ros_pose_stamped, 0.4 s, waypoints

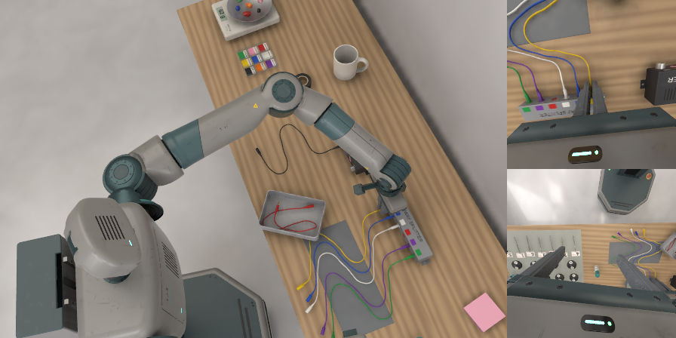R 498 -295 294, 0 0 -100, 0 100 0, 128. L 716 154 18, 1 0 -100, -16 99 0, 6. Camera 410 -358 1512, -3 44 -90, 98 -18 -12
right_pose: {position: {x: 0.4983, y: -0.2949, z: 0.2943}, orientation: {x: 0.000, y: -1.000, z: 0.000, w: 0.002}}
right_gripper: {position: 0.1280}
left_pose: {position: {x: 0.7161, y: 0.1544, z: 0.0175}, orientation: {x: -0.083, y: 0.997, z: 0.001, w: 0.004}}
left_gripper: {position: 0.0064}

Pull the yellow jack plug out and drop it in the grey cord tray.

right_pose: {position: {x: 0.4973, y: -0.2948, z: 0.2948}, orientation: {x: 0.000, y: -1.000, z: 0.000, w: 0.001}}
left_pose: {position: {x: 0.6257, y: 0.1049, z: 0.1417}, orientation: {x: -0.082, y: 0.995, z: 0.007, w: 0.062}}
left_gripper: {position: 0.0003}
